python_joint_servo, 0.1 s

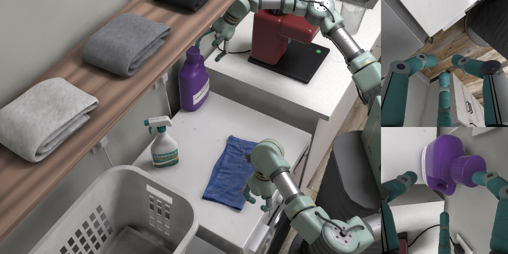R joints -44 126 35 61 -75 71 -152, 611 -550 1140, 49 4 -87, 50 -83 24, 91, tips 0 -54 147, 46 27 146, -46 27 147. L joints 109 30 -92 98 -113 117 -101, 490 124 1091, 0 0 -100, -65 -76 0, 26, tips 0 21 146, 18 -11 146, -18 -11 147. Torso joints 365. Camera 677 857 2325, 1 -65 -76, -100 2 -4
right.servo_j([-0.765, 2.195, 0.603, 1.067, -1.307, 1.243, -2.645])
right.gripper.move(0.091)
right.move_thumb(0.000, -0.054, 0.147)
right.move_index(0.046, 0.027, 0.146)
right.move_middle(-0.046, 0.027, 0.147)
left.servo_j([1.898, 0.519, -1.599, 1.703, -1.966, 2.046, -1.766])
left.gripper.move(0.026)
left.move_thumb(0.000, 0.021, 0.146)
left.move_index(0.018, -0.011, 0.146)
left.move_middle(-0.018, -0.011, 0.147)
torso.move(0.365)

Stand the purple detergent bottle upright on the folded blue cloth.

right.servo_j([-0.786, 2.215, 0.613, 1.025, -1.291, 1.255, -2.669])
right.move_index(0.047, 0.027, 0.147)
right.move_middle(-0.047, 0.027, 0.147)
left.gripper.move(0.027)
left.move_thumb(0.000, 0.022, 0.147)
left.move_index(0.019, -0.011, 0.147)
